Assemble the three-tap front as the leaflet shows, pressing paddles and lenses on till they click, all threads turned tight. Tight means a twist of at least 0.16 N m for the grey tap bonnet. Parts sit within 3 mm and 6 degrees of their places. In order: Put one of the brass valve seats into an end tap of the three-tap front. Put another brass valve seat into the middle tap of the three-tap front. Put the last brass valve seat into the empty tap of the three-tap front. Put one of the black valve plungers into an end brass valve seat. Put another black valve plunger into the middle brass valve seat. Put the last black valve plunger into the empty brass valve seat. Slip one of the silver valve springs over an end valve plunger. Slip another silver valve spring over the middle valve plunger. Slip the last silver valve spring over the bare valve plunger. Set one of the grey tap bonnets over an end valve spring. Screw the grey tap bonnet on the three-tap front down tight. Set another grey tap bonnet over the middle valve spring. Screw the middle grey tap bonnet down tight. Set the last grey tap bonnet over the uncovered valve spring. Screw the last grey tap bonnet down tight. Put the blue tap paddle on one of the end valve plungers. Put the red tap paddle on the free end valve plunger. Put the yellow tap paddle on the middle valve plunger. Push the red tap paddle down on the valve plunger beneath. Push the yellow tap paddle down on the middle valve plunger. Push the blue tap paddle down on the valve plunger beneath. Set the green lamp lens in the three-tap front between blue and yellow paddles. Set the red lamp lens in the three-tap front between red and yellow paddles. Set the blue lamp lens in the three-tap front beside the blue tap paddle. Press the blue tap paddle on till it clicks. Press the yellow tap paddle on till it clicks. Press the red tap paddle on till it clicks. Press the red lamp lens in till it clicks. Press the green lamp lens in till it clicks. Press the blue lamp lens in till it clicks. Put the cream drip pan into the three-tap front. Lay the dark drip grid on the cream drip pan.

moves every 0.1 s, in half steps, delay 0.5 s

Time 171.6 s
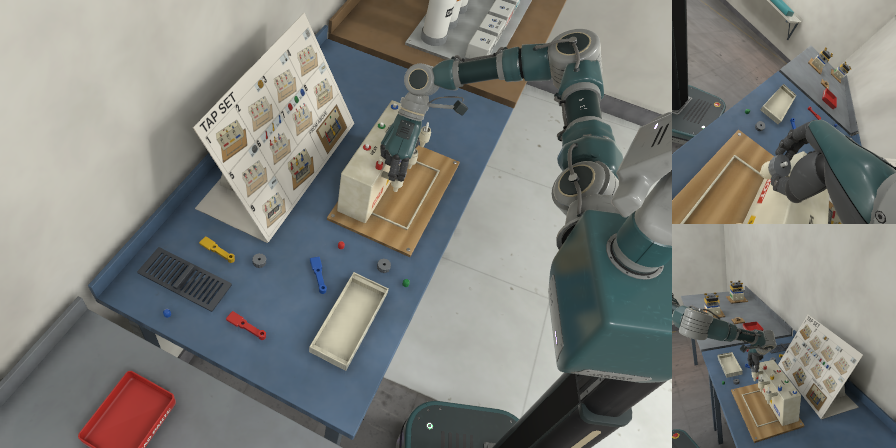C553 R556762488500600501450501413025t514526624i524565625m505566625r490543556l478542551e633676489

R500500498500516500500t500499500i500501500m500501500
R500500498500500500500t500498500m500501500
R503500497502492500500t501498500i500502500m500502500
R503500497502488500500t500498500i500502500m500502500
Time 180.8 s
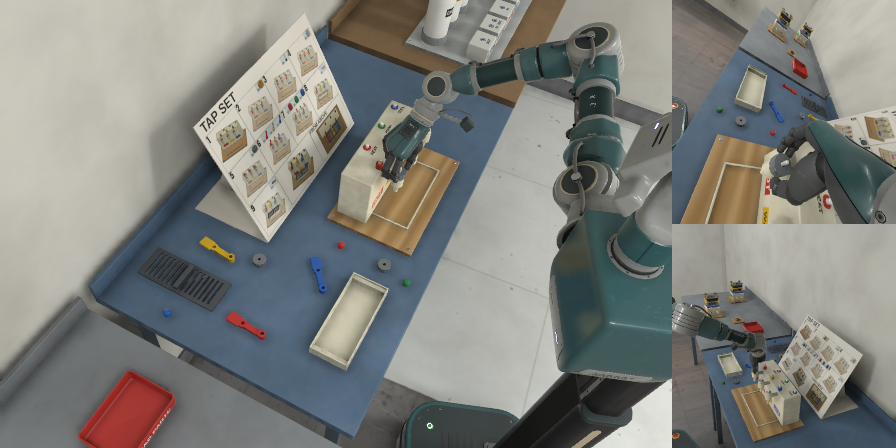C553 R556762488499600500440500420036t514521624i524572625m506573625r490540559l478540555e634677488

R503498497500392498500l501500502
R502498498502392498500
R502500498502412498500t500505500i500495500m500495500l501499501
R500500498502450498500
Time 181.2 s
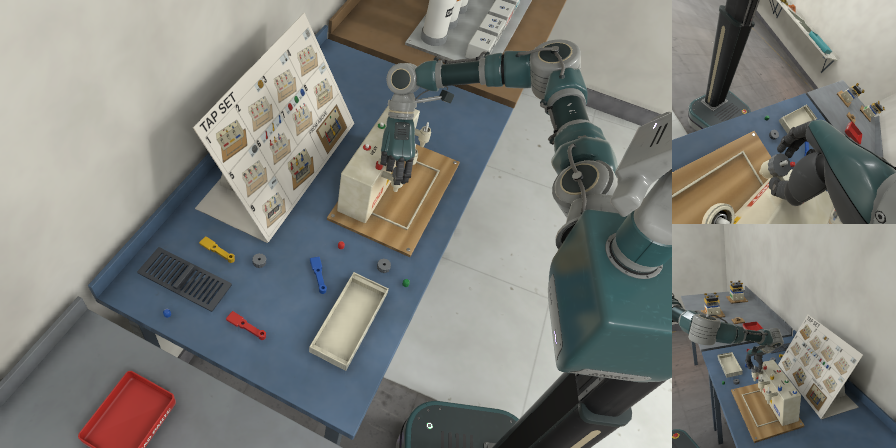C553 R556762488499600500517500401037t515520624i524573625m506573625r490540565l478540557e619689490

Ri500495500m500494500
Rt500504500i499500500m500495500
R502500498500504500500m500499500
R502500498500508500500t500504499i500497499m500498498
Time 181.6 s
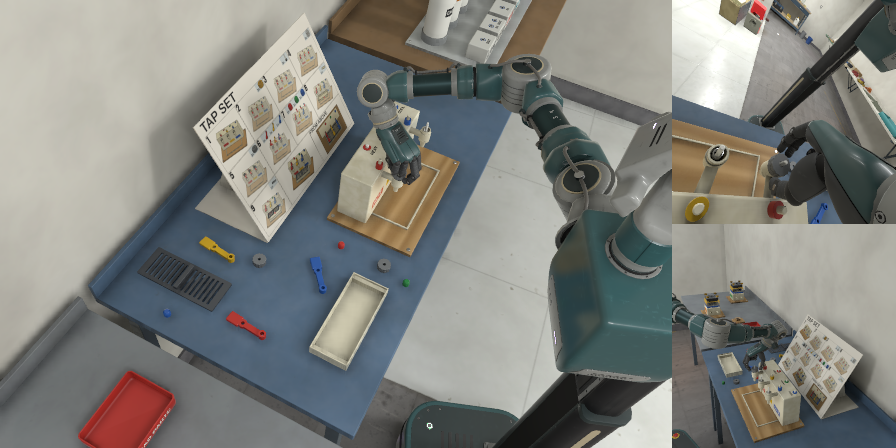C553 R556762488500600500581500442038t515520624i524573625m506573626r490540566l479540559e609695489

R502500498502530500500t501511497i500492498m500494497r500500498l500501498
R503500497502568500500t502519494i499488497m500489496r500500497
R503500497500596502500t503520494r500500497l501500497
R505500497500608502500m500490497r500500497l501500498
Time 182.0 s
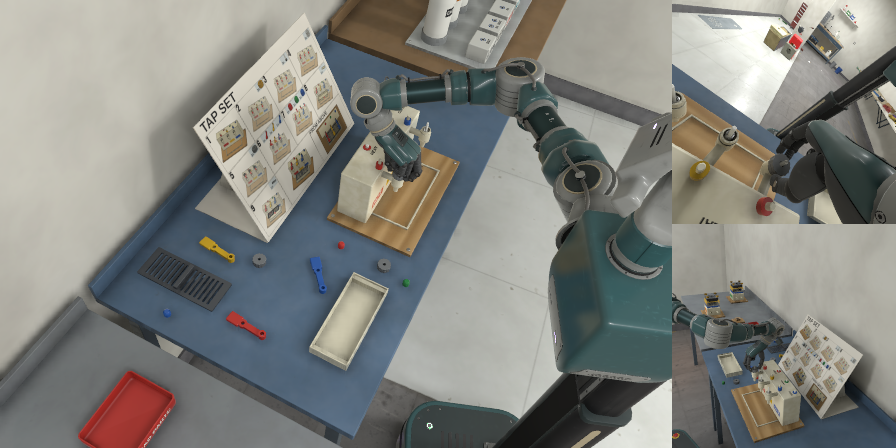C553 R556762488500600500588500453029t515525624i523569626m506568626r490540566l479539559e608696489

R505500497500612502500r500500497l501500498
R503500497500614500500r500500497l500500498
R503502497500614500500t503520494r500500497l500500498
R503502497502614502500e576436493
